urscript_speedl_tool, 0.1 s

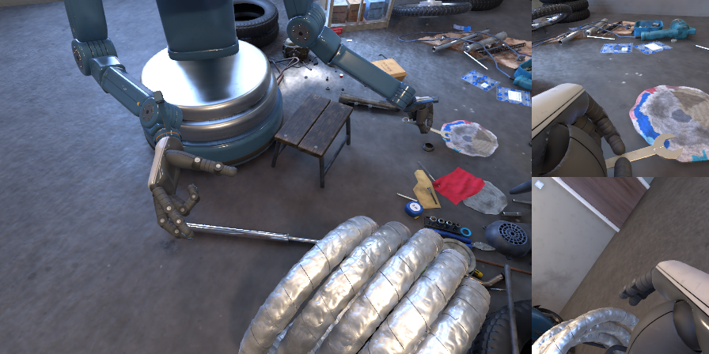R -143 575 419, 84 15 -52, -54 22 -81, 136, tips 21 -16 175, 33 148 177, 9 149 178, -15 57 105, -29 54 109. L 666 949 1049, 43 87 -25, -51 0 -86, 0, tips 25 -49 155, 26 -76 157, 10 -64 89, -15 -61 80, -31 -60 73. Camera 1002, -2 77 64, 100 3 0

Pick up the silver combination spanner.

speedl(in_tool([0.000, 0.000, 0.000, 0.00, 0.00, 0.00]), a=5) # right
rq_move(0) # right
set_thumb([0.000, 0.000, 0.000]) # right
set_index([0.000, 0.000, 0.000]) # right
set_middle([0.000, 0.000, 0.000]) # right
set_ring([0.000, 0.000, 0.000]) # right
set_little([0.000, 0.000, 0.000]) # right
speedl(in_tool([0.000, 0.000, 0.000, 0.00, 0.00, 0.00]), a=5) # left
rq_move(255) # left
set_thumb([0.000, 0.000, 0.000]) # left
set_index([0.000, 0.000, 0.000]) # left
set_middle([0.000, 0.000, 0.000]) # left
set_ring([0.000, 0.000, 0.000]) # left
set_little([0.000, 0.000, 0.000]) # left
